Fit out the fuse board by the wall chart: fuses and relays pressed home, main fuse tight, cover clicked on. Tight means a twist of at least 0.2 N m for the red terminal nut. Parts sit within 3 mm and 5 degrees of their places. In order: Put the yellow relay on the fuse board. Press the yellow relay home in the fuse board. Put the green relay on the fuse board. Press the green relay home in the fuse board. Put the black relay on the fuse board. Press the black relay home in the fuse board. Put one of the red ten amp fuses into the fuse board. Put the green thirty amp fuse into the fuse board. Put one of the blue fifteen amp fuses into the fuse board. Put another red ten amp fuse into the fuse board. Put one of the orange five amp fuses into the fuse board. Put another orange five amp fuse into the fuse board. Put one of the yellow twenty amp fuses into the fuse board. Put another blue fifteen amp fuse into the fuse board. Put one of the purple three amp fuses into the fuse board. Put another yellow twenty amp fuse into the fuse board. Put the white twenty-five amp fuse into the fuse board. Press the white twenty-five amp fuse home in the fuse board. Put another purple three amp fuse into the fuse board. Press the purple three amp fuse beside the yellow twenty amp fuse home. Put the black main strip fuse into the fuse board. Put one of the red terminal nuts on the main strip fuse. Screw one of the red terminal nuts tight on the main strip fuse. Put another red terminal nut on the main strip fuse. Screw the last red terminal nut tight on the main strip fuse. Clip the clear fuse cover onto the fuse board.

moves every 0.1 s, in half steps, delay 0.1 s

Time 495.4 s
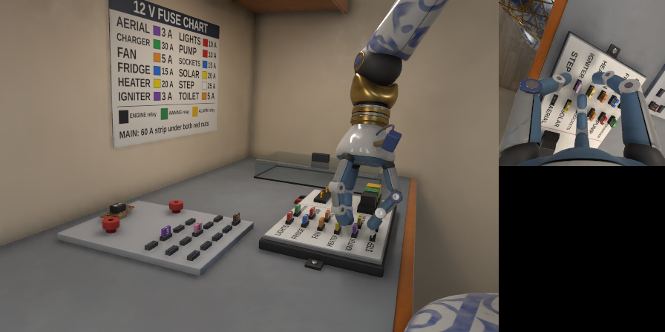C512 R546547389488595472410501544038t500474646i523513647m477514646e577433352

hold
hold
hold
hold
hold
hold
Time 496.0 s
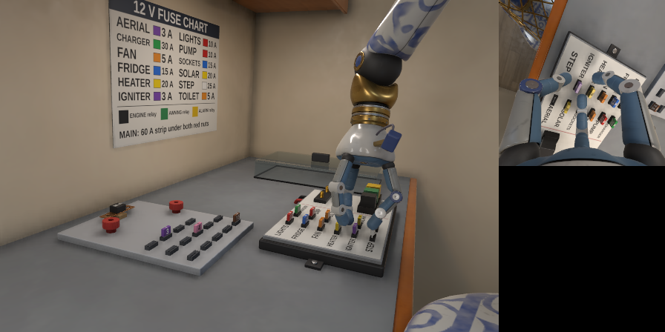C512 R546547389488595472410501544037t500474646i523513647m477514646e577433352

hold
hold
hold
hold
hold
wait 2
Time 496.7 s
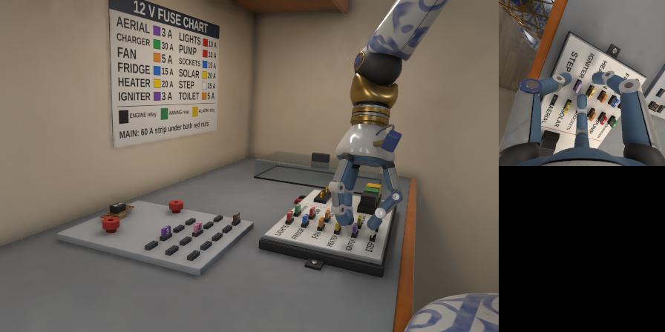C512 R546547389488595472410501544038t500474646i523513647m477514646e577433352

hold
hold
hold
hold
hold
hold
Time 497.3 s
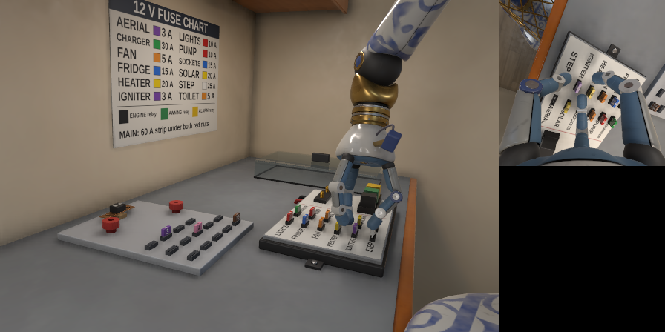C512 R546547389488595472410501544038t500474646i523513647m477514646e577433352

hold
hold
hold
hold
hold
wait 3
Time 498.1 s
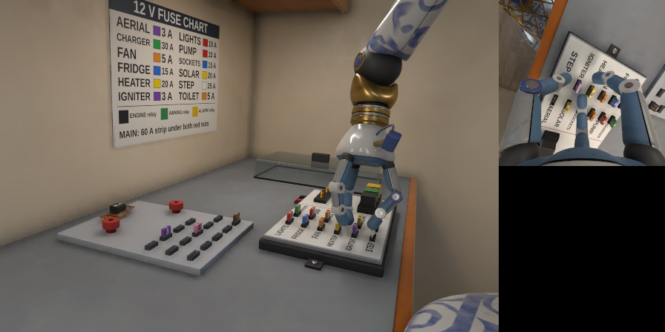C512 R546547389488595472410501544038t500474646i523513647m477514646e577433352

hold
hold
hold
hold
hold
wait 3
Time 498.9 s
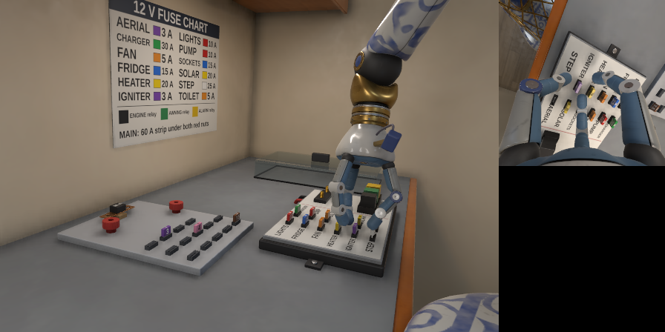C512 R546547389488595472410501544038t500474646i523513647m477514646e577433352

hold
hold
hold
hold
hold
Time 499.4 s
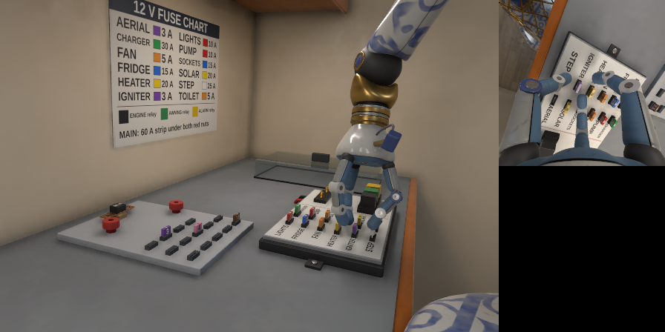C512 R546547389488595472410501544038t500474646i523513647m477514646e577433352

hold
hold
hold
hold
hold
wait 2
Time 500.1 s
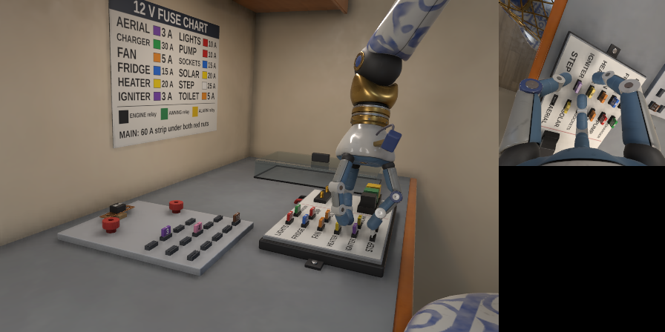C512 R546547389488595472410501544038t500474646i523513647m477514646e577433352

hold
hold
hold
hold
hold
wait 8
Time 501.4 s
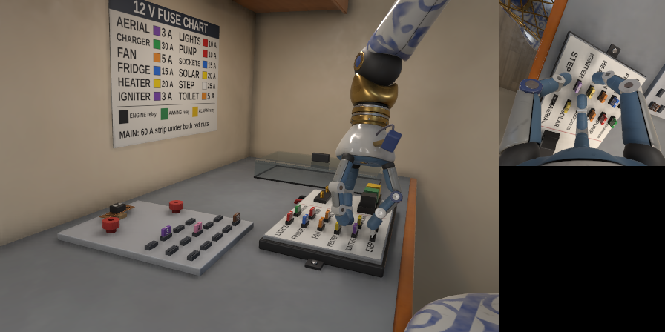C512 R546547389488595472410501544038t500474646i523513647m477514646e577433352

hold
Rt500494503
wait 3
Rt500493502
hold
hold
Rt500493501
hold
hold
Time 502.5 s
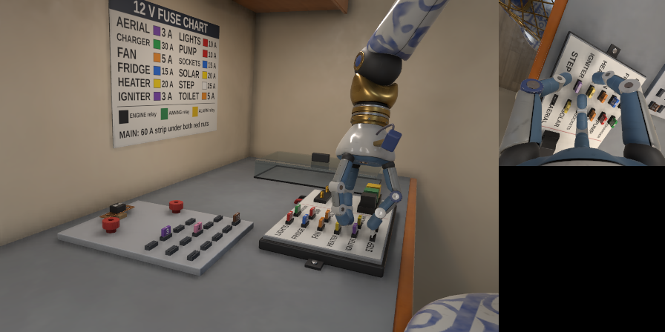C512 R546547389488595472410502544037t500474647i523513647m477514646e577433352

hold
hold
hold
hold
hold
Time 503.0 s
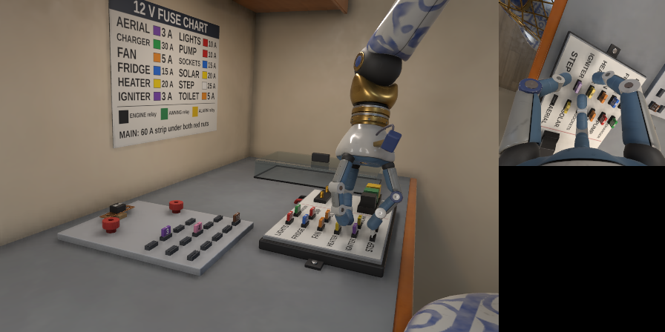C512 R546548389488595472410501544038t500473646i523513647m477514646e577433352

hold
hold
Rt500494503
hold
hold
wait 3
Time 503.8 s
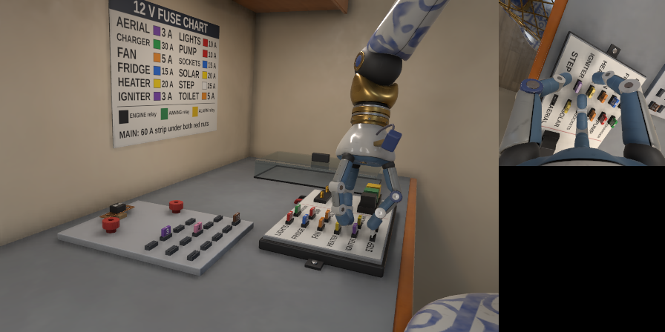C512 R546547389488595472410502544037t500474647i523513647m477514646e577433352

hold
Rt500493502
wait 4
Rt500493501
hold
hold
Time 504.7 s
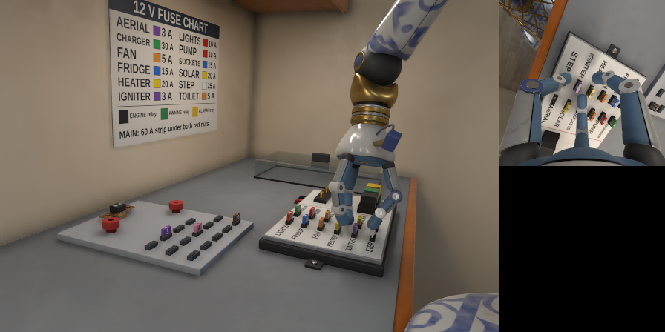C512 R546547389488595472410502544038t500474646i523513647m477514646e577433352

Rt500494502
hold
hold
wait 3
Rt500494503
hold
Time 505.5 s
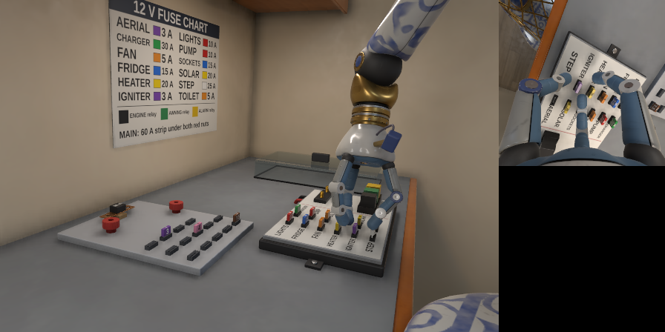C512 R546548389488595472410501544038t500474646i523513647m477514646e577433352

hold
hold
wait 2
Rt500493502
hold
hold
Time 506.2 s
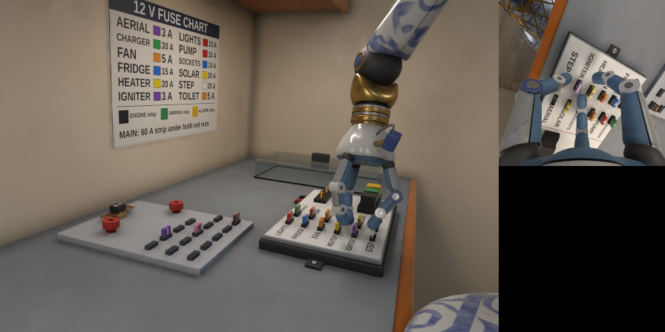C512 R546547389488595472410502544037t500474647i523513647m477514646e577433352

hold
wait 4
Rt500493501
hold
hold
Rt500494502
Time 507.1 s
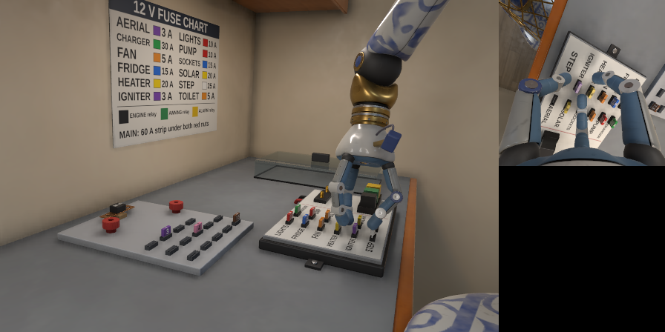C512 R546548389488595472410501544038t500473646i523513647m477514646e577433352

hold
hold
hold
Rt500494503
hold
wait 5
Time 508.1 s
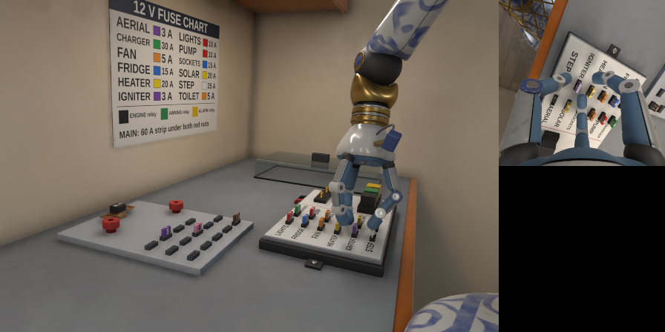C512 R546547389488595472410502544037t500474647i523513647m477514646e577433352

hold
hold
hold
Rt500493502
hold
hold
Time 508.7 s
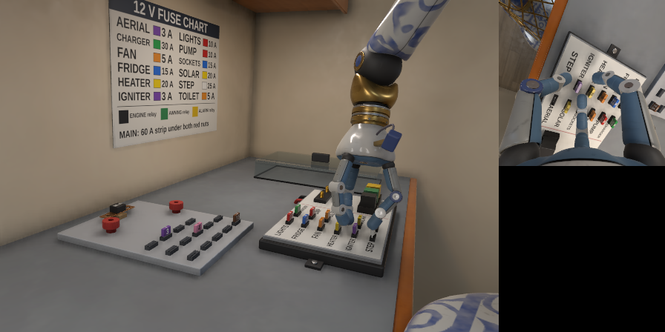C512 R546547389488595472410502544037t500474647i523513647m477514646e577433352

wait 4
Rt500493501
hold
hold
Rt500494502
hold
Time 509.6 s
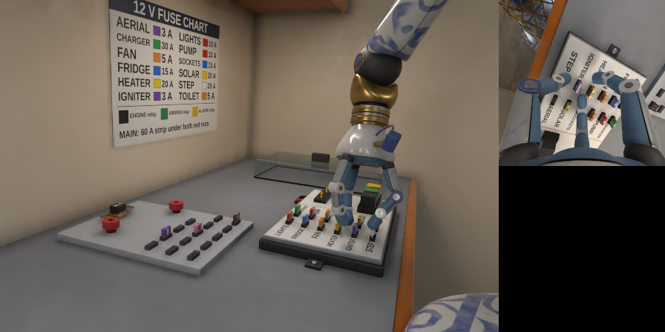C512 R546548389488595472410501544038t500473646i523513647m477514646e577433352

hold
hold
Rt500494503
hold
hold
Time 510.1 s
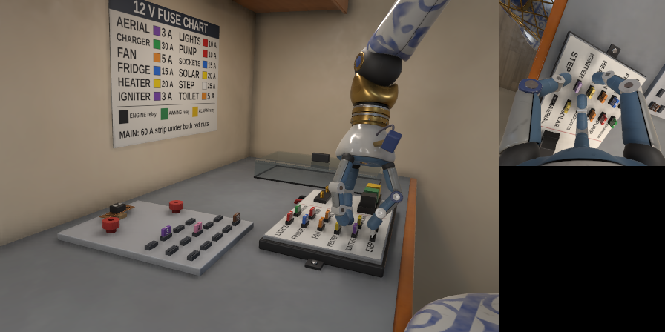C512 R546547389488595472410501544037t500474646i523513647m477514646e577433352

hold
hold
hold
hold
hold
hold
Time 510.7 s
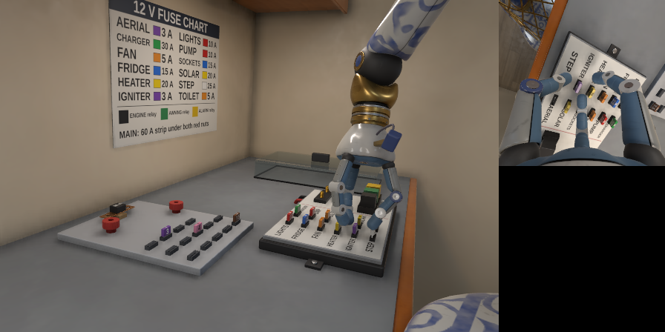C512 R546547389488595472410502544037t500474646i523513647m477514646e577433352

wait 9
Rt500493501
hold
hold
hold
hold
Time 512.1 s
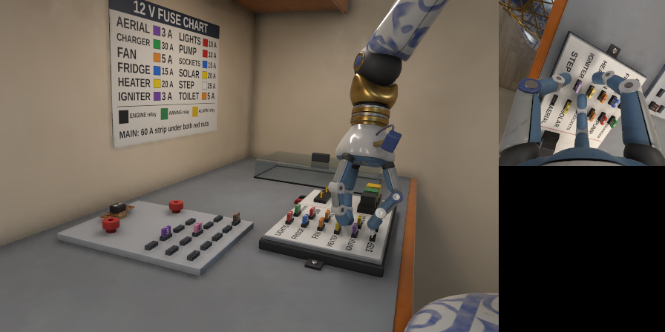C512 R546548389488595472410501544038t500473646i523513647m477514646e577433352

hold
Rt500494503
hold
hold
hold
hold
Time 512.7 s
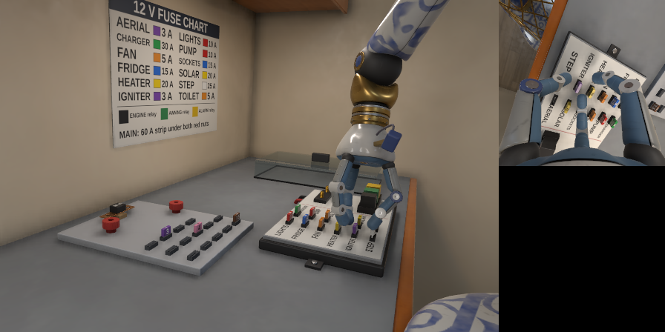C512 R546547389488595472410501544037t500474646i523513647m477514646e577433352

hold
hold
hold
hold
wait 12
Rt500493502
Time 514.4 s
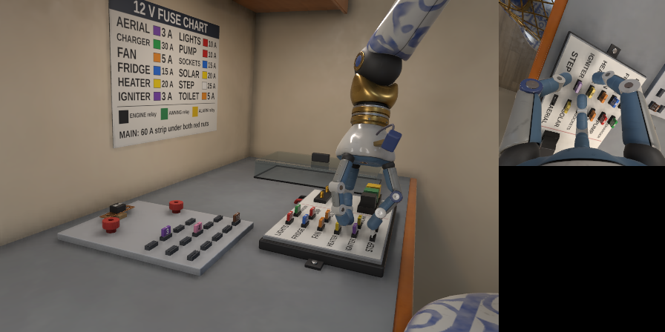C512 R546547389488595472410502544037t500474646i523513647m477514646e577433352

hold
hold
hold
hold
hold
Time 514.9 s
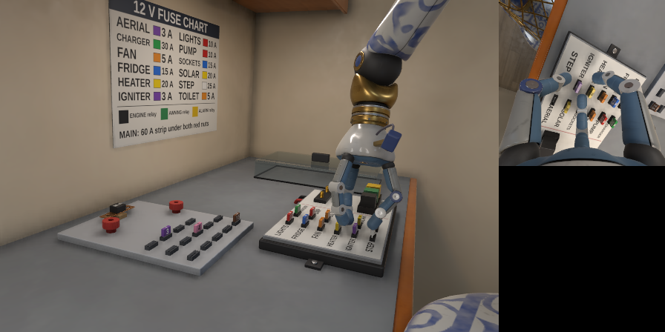C512 R546547389488595472410502544038t500474646i523513647m477514646e577433352

hold
hold
hold
hold
hold
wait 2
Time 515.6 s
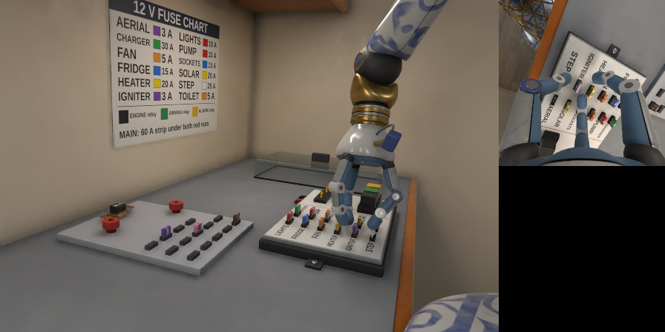C512 R546547389488595472410501544038t500474646i523513647m477514646e577433352

hold
hold
Rt500494502
hold
hold
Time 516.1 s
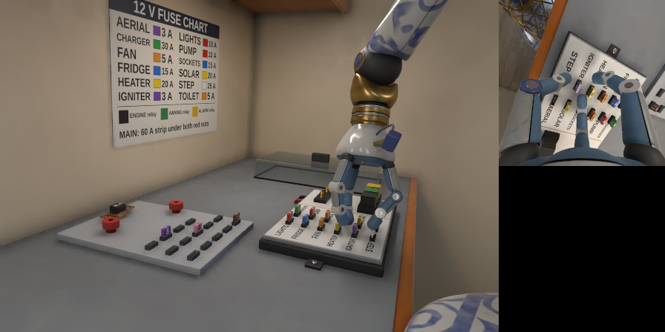C512 R546547389488595472410501544038t500474646i523513647m477514646e577433352

hold
hold
hold
hold
hold
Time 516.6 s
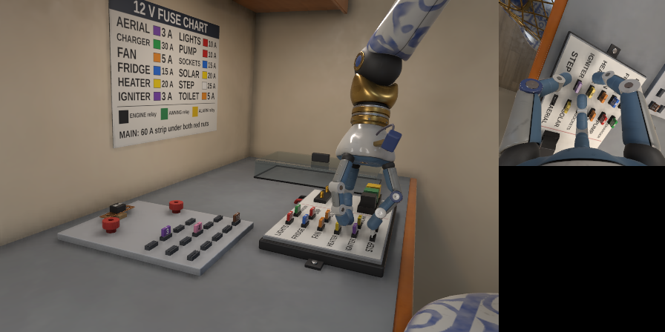C512 R546547389488595472410501544037t500474646i523513647m477514646e577433352

hold
hold
hold
hold
hold
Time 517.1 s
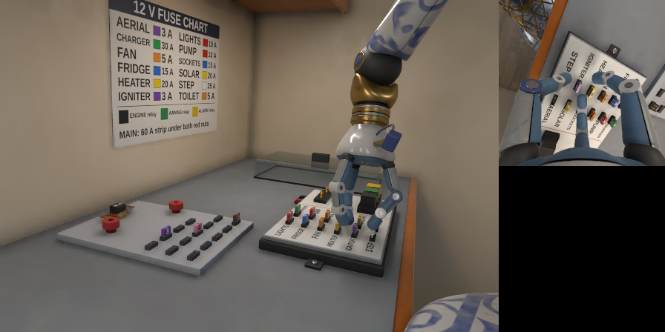C512 R546547389488595472410502544037t500474646i523513647m477514646e577433352

hold
hold
hold
hold
hold
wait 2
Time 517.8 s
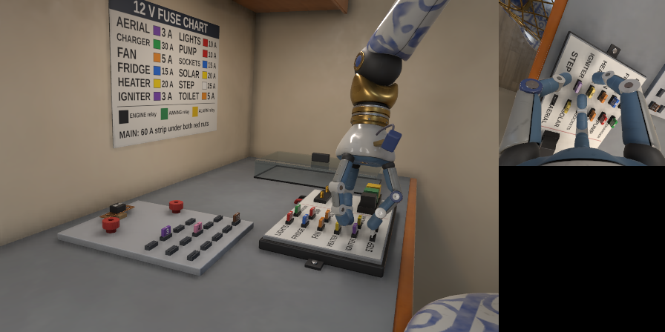C512 R546547389488595472410502544037t500474646i523513647m477514646e577433352

hold
hold
hold
hold
hold
hold
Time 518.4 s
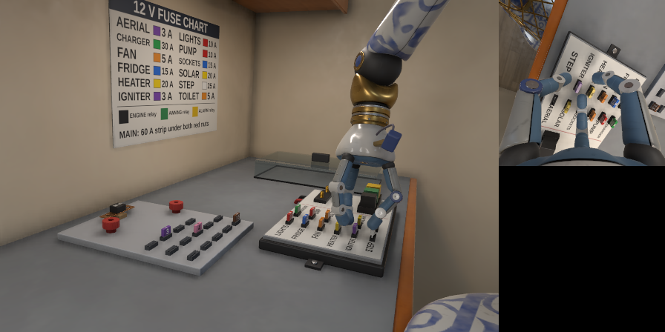C512 R546547389488595472410502544037t500474646i523513647m477514646e577433352

hold
hold
hold
hold
hold
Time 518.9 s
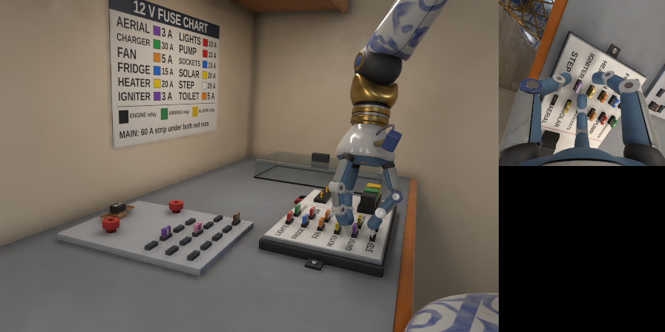C512 R546547389488595472410502544037t500474646i523513647m477514646e577433352

Rt500493501
hold
hold
Rt500494502
hold
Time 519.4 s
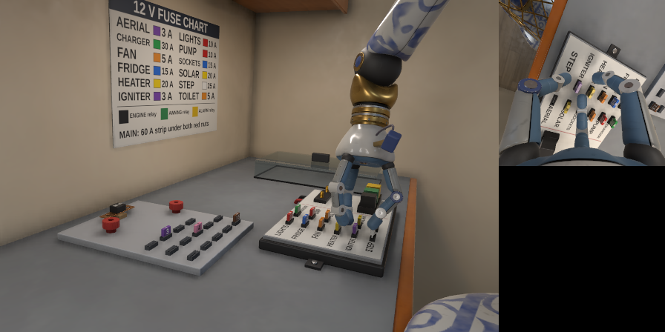C512 R546548389488595472410501544038t500473645i523513647m477514646e577433353

hold
Rt500494503
hold
hold
hold
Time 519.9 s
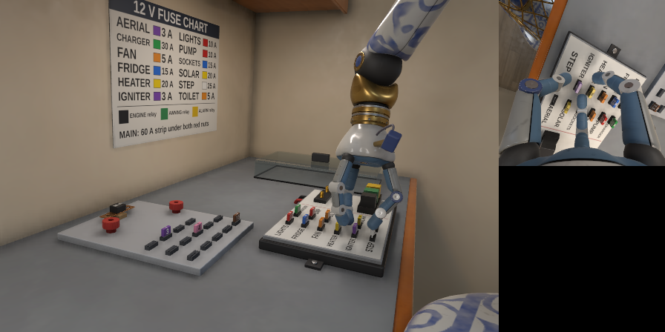C512 R546547389488595472410501544037t500474646i523513647m477514646e577433352

hold
hold
hold
hold
hold
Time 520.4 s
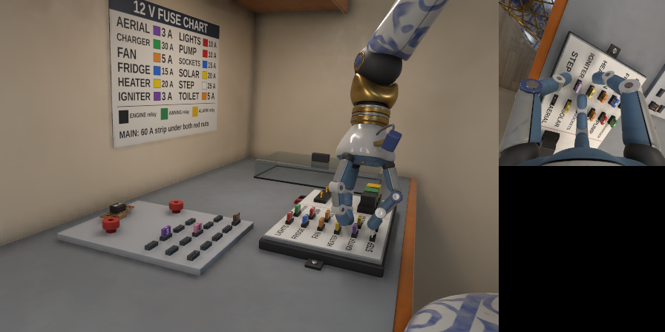C512 R546547389488595472410501544037t500474646i523513647m477514646e577433352

hold
hold
hold
hold
hold
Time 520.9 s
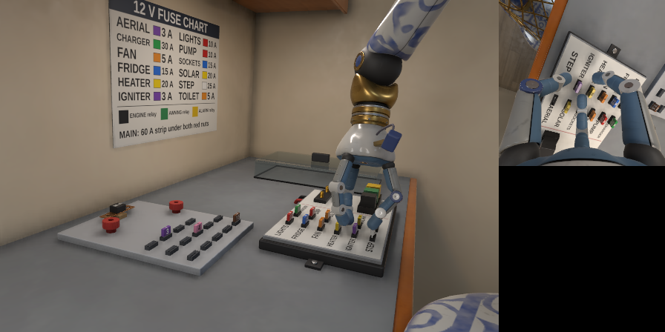C512 R546547389488595472410502544037t500474646i523513647m477514646e577433352

hold
hold
hold
hold
hold
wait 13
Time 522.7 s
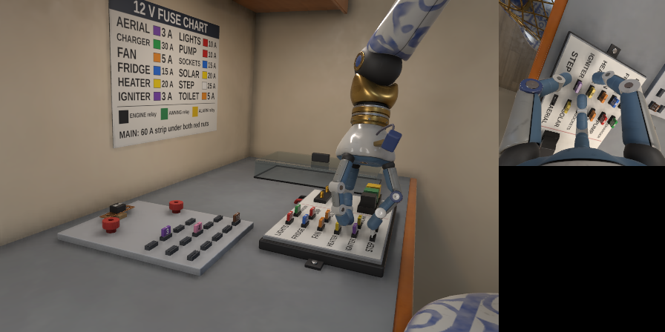C512 R546547389488595472410502544037t500474646i523513647m477514646e577433352

hold
hold
hold
hold
hold
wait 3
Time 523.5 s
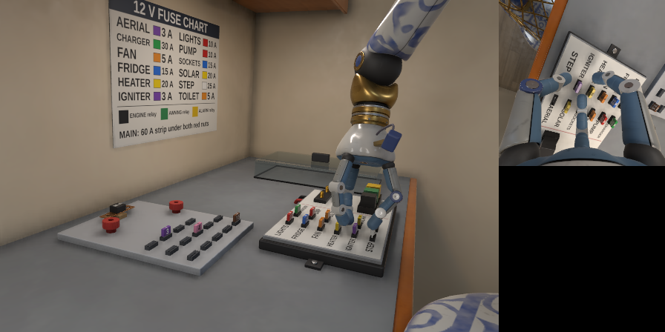C512 R546547389488595472410502544037t500474646i523513647m477514646e577433352

hold
R511512525
R508512520
R505512513
R505512507
R502512502
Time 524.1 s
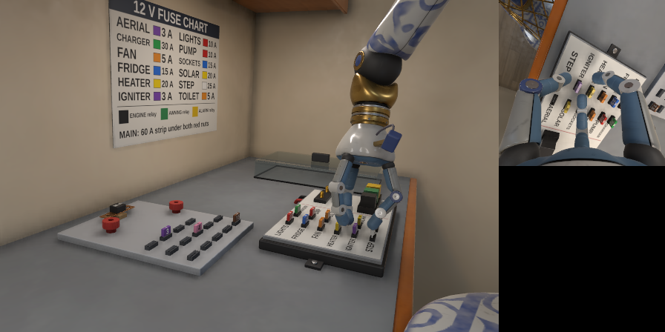C512 R546547389488596473410501544038t500473646i523513647m477514646e577433352

R498514500
R500514500t500493502
R502516502
R503514507
R504514509
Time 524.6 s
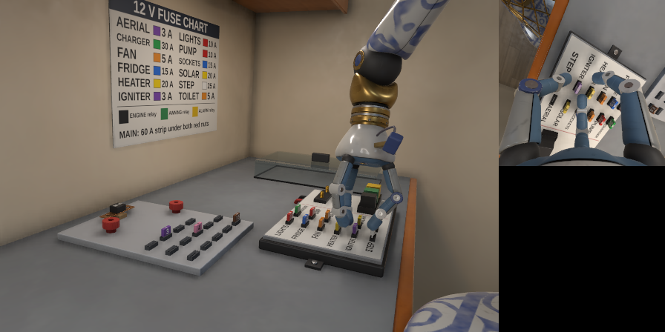C512 R546548389489596475409501542037t500474645i523513647m477514646e577432351

R506514511t500493503
R505514513
hold
Rt500493504
hold
hold
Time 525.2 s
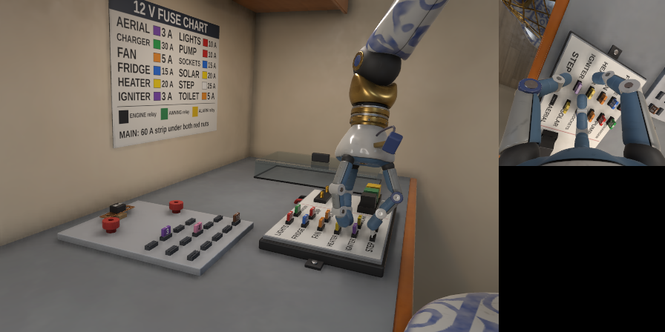C512 R546548389489596474409501542037t500474645i523513647m477514646e577433351

hold
hold
hold
R505516513
R507516516t500492503
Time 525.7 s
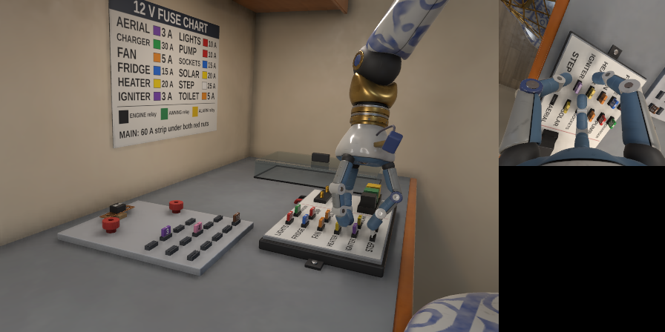C512 R546548389489596474409501542037t500474646i523513647m477514646e577433351

R508514518
R508514520
R510516522
R510516522
R511514525
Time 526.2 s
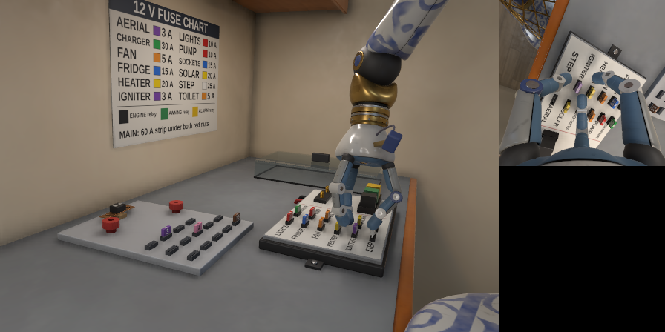C512 R546548389489596473410502543037t500474646i523513647m477514646e577433352

R513514527
R512514529
R514514532
hold
R515516534
